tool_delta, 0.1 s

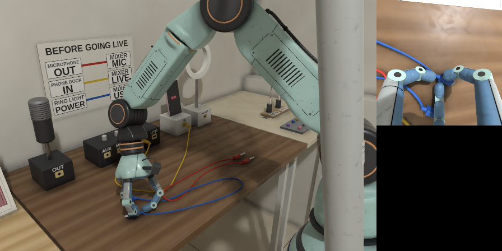R -123 485 611, 11 92 -38, -96 0 -27, 17, tips 0 -16 132, 16 7 132, -14 8 132. Base. Camera 493, 0 38 93, 100 0 0

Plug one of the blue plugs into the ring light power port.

R500500504501485501496t500500500i497500498m502499499 B500500500
